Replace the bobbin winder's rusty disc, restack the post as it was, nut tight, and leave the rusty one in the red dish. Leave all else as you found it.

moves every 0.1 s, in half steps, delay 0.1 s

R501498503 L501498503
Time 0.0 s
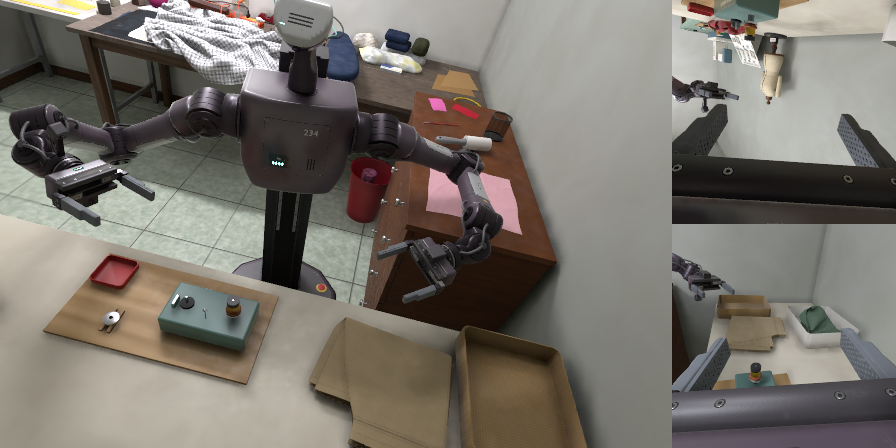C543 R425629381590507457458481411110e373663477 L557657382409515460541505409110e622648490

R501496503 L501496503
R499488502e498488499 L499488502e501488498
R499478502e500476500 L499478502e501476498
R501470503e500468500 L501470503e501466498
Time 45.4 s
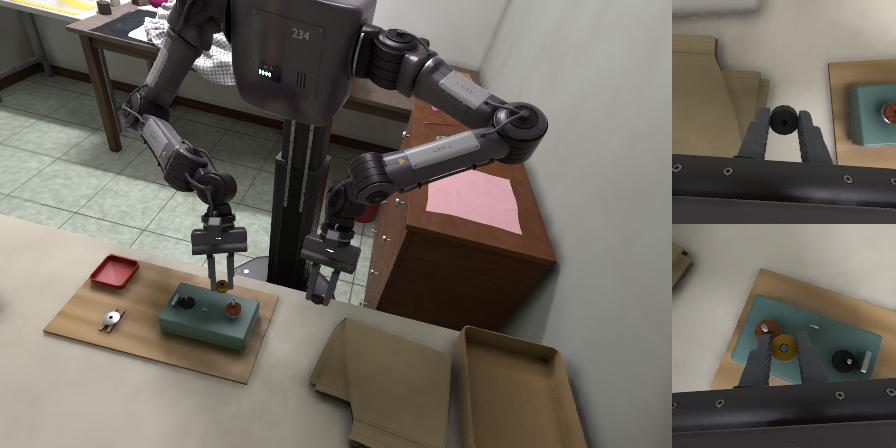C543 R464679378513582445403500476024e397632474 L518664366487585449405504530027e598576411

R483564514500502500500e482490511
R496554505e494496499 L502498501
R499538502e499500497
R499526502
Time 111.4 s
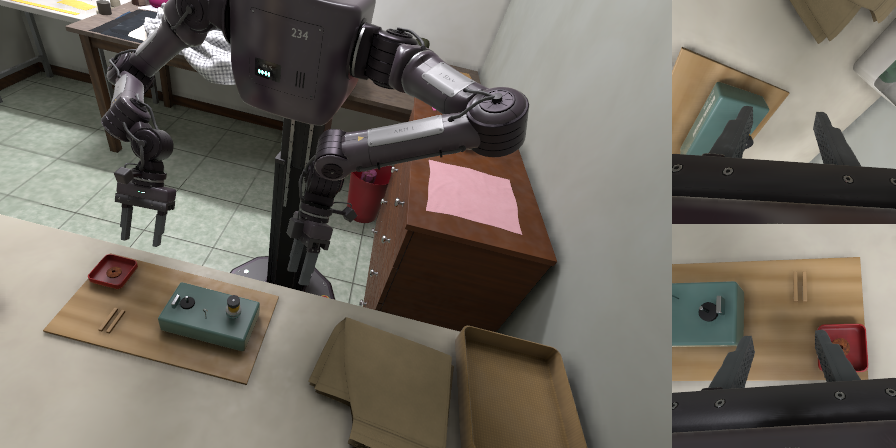C543 R418670397494584447401500511060e382623502 L506663379487585449538457418060e580566396

hold
hold
hold
hold
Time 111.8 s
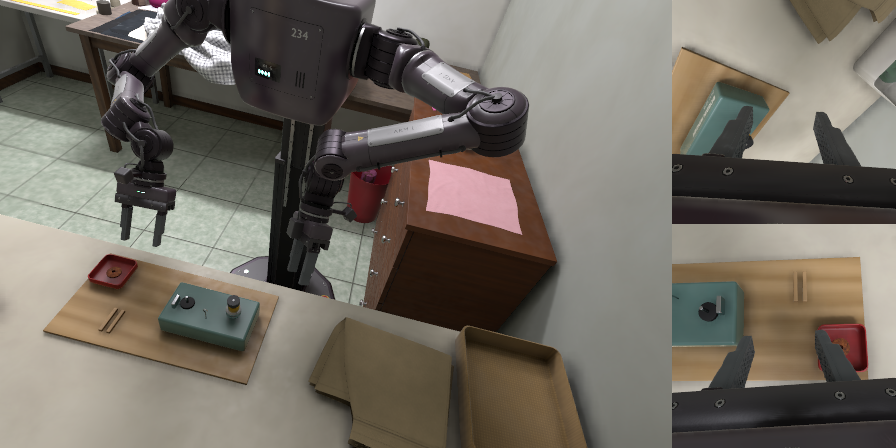C543 R418670397494584447401500511060e382623502 L506663379487585449538457418060e580566396

done
